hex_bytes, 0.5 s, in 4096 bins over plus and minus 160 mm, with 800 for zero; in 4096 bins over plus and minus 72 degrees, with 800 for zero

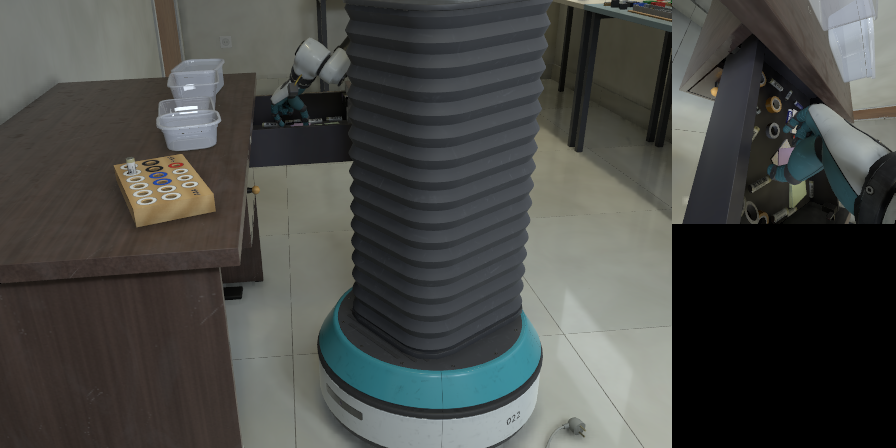R -133 480 1681, 19 92 33, -92 6 38, 39, tips 15 10 124, 15 83 126, 6 43 74, -10 40 66, -21 40 59. Base. Camera 1141, -1 42 91, 100 3 0

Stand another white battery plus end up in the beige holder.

7B283A9367D490983C994800800800800800800800800800800800800800800800800800800
